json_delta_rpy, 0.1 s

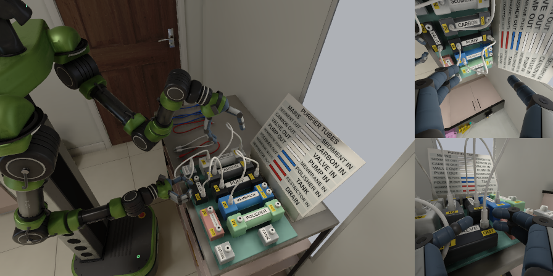R 501 -151 945, 99 -13 4, -13 -99 9, 30, tips 0 -26 131, 12 21 130, -12 21 130. L 634 -114 1207, 41 -19 -89, 91 2 41, 86, tips 0 52 145, 12 -51 146, -12 -52 146. Base. Camera 491 -695 1757, 9 71 -70, 99 -12 1

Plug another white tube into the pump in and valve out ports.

{"right": {"grip": 0.22}}
